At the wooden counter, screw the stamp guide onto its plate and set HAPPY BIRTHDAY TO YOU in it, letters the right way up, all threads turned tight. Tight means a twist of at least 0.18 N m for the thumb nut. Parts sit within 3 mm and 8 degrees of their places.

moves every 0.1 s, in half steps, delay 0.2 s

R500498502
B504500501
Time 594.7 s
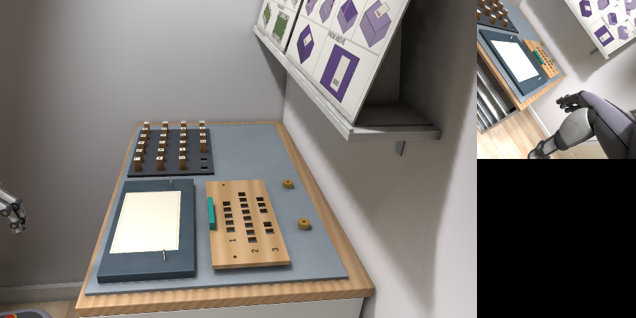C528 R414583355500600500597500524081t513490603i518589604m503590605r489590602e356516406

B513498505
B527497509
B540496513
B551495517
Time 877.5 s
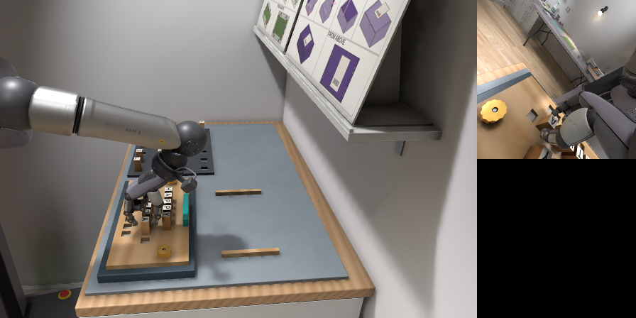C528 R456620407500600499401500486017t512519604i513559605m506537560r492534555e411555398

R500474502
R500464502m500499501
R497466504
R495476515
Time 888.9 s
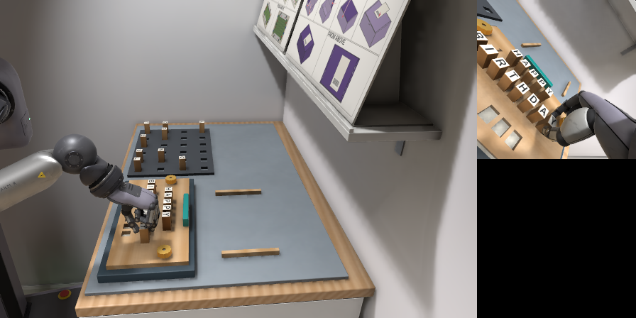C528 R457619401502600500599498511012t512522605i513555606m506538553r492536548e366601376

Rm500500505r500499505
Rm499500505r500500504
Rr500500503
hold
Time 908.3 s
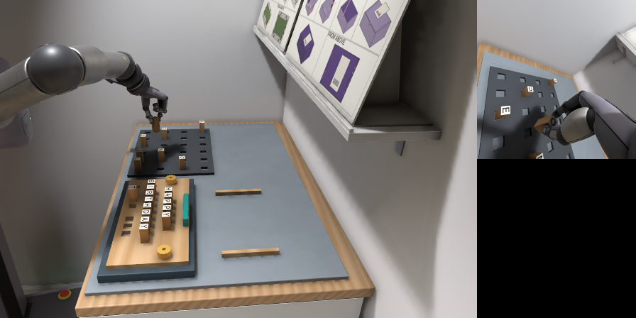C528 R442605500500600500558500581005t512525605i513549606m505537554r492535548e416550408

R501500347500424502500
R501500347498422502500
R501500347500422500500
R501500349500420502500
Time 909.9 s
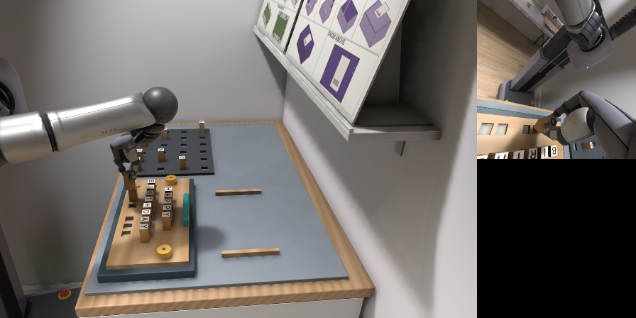C528 R443606430500600501408500540006t512525605i513549606m505538553r492535547e403566387

R498510502498434500500e519458528
R498526502498450500500e512462523
R498542502500466500500e509478516
R498546500500482500500
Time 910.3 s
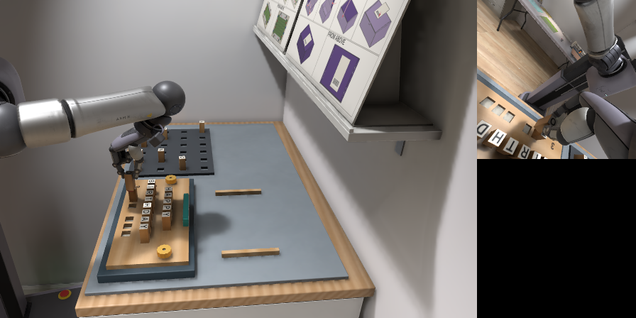C528 R443607430500600500400500496006t512525605i513549606m505538553r492535547e407560392

R500540500
R498524502
hold
hold
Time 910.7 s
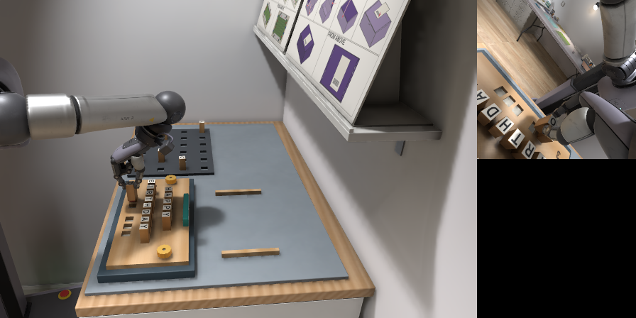C528 R443614430500600500401500488006t512525605i513549606m505538553r492535547e408560393

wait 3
R500498502
hold
R499498504
hold
hold
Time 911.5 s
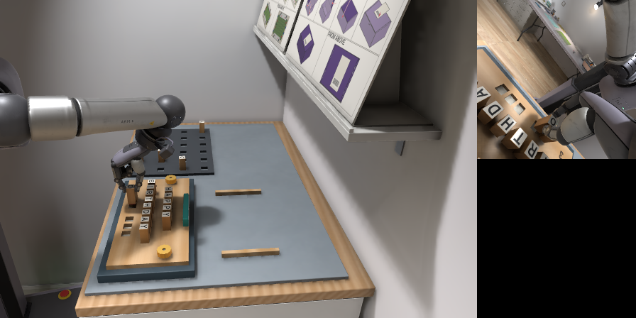C528 R443615430500600500401500488006t512525605i513549606m505538553r492535547e408560393

hold
hold
R498502502
R498506502500502502500
R498510502
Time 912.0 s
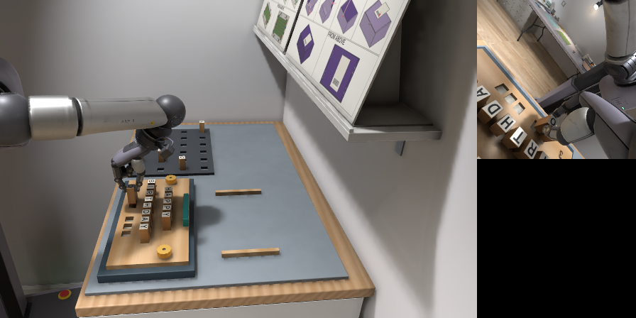C528 R443615430500600500401500488006t512525605i513549606m505538553r492535547e408560393

R498512502
R498512502
R498512502
R498512502
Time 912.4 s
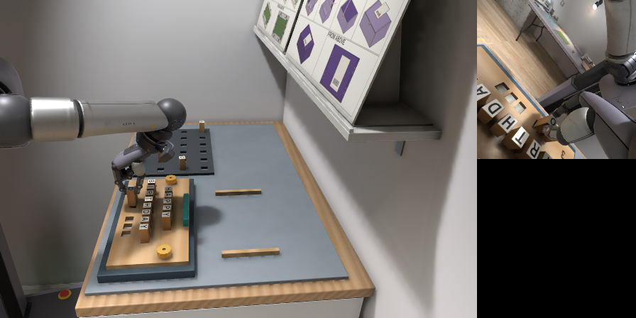C528 R442617430499600500401499489006t512525605i513549606m505538553r492535547e408560393

R498512502
R498510502
hold
hold
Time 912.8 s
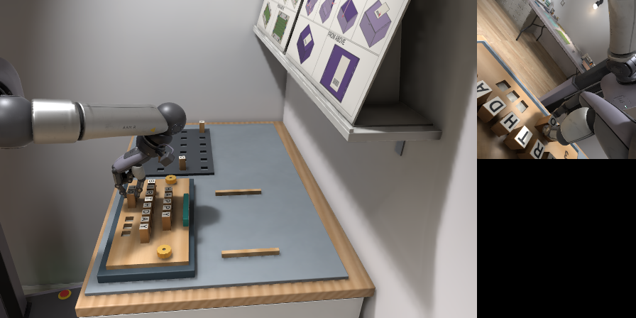C528 R442620430499600500401499489006t512525605i513549606m505538553r492535547e409561393

hold
Rt502512496i502489496r500501499
R500498502t501504499i501496499r500501500
Rt500499500i500501500r500499500
Rt500498500i500502500r500499501
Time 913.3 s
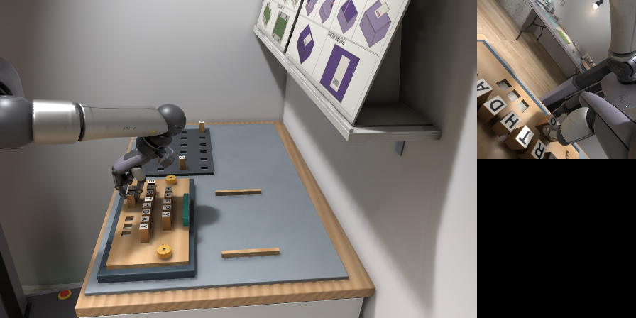C528 R442620430499600500401499489007t512524605i513551606m505538553r492536547e409561393

Rt500497500i499503500
Rt500496500i499504500
Rt500494500i499508500m500498503r500499503
Rt501497500i500507499m500499503r500499505
Ri500504499m500499506
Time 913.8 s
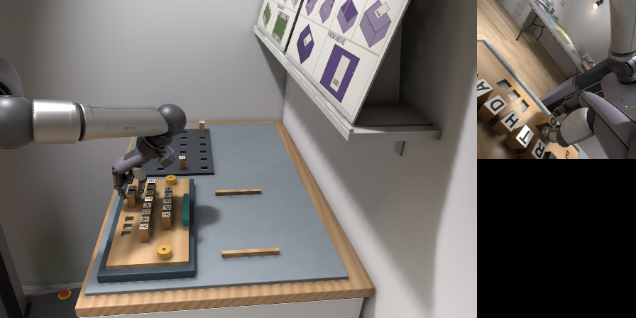C528 R442620430499600500401499489014t512520605i512556606m505537554r492535548e409561393

Rm500500505r500500504
Rm500500505r500500503
Rm500500502
R498496502m500500502
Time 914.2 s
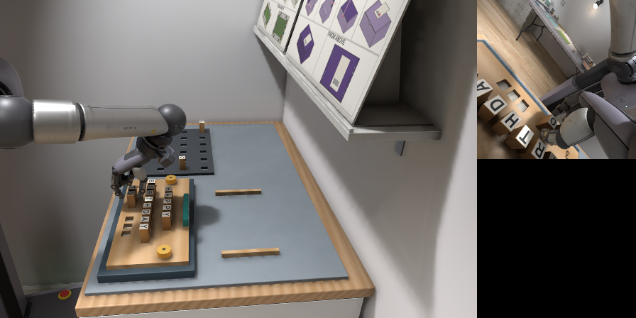C528 R442620430499600500401499489017t513518605i512560605m505536560r492534554e409561393

R498482500r500500501
R498470500
R500466502m500501501
R500470502500502498500
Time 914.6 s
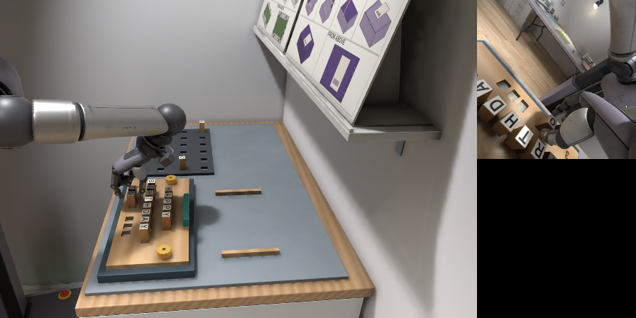C528 R442618430499600500401499489017t513518605i512560605m505536562r492534555e408560393

R500480502500508500500
R498490502500516500500
R498496502500528500500
R498500502500538500500
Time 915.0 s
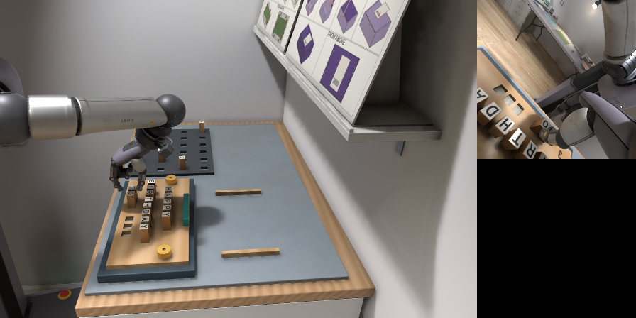C528 R442614430500600500400500491017t513518605i512560605m506537563r492534556e408559393

R500500502500544500500
R500500502500546500500
R500498502500548500500
R498498502500548500500
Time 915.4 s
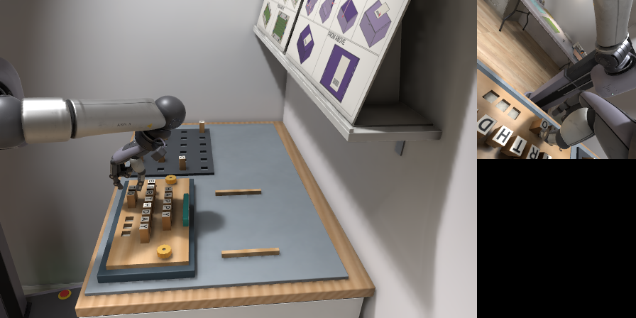C528 R442614430500600500401500517017t513518605i512560605m506537563r492534556e405561390

R498498502500548500500
R498498502500548500500
R497498504500548500500
R497498506500548500500
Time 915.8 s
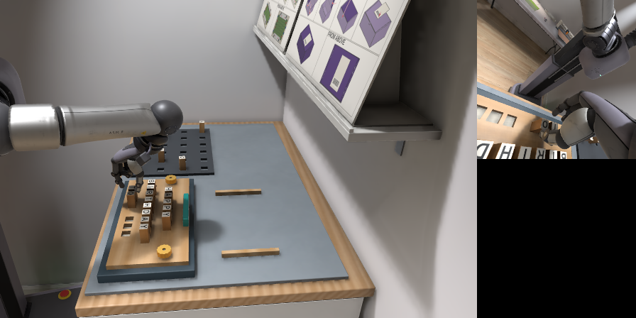C528 R442614430500600500410500544017t513518605i512560605m506537563r492534556e402563387

R494500511500548500500
R493498517500548500500
R490498522500548500500
R486498528500548500500
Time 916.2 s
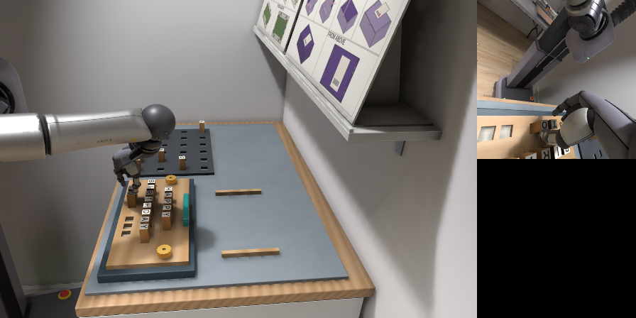C528 R442614431500600500424500565017t513518605i512560605m506537563r492534556e397566383

R483500533500548500500
R483498537500548500500
R479498543500548500500
R478498549500548500500
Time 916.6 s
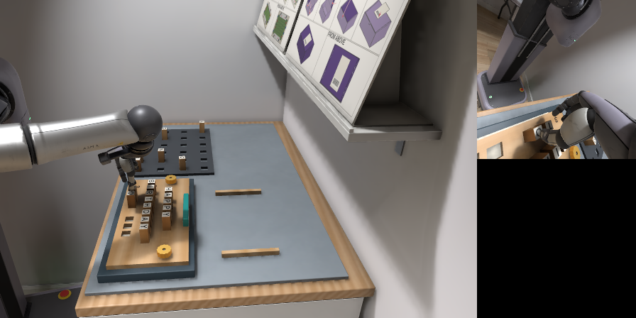C528 R439614436500600500449500586017t513518605i512560605m506537563r492534556e392571379

R479498557502548500500
R478498563502548500500
R478498569500550500500
R479500575500550500500
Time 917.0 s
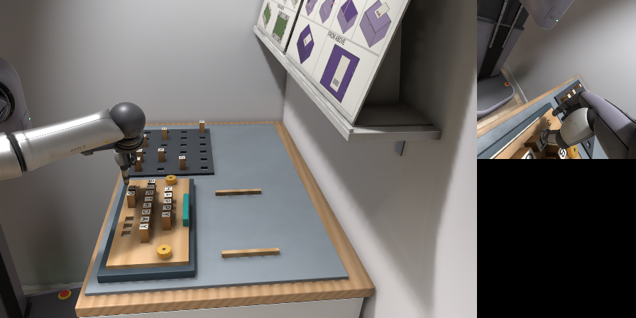C528 R436614444500600500472500596017t513518605i512560605m506537563r492534556e388575377

R484500581500548500500
R488500583502548500500
R493500586502548500500
R499498589500548500500
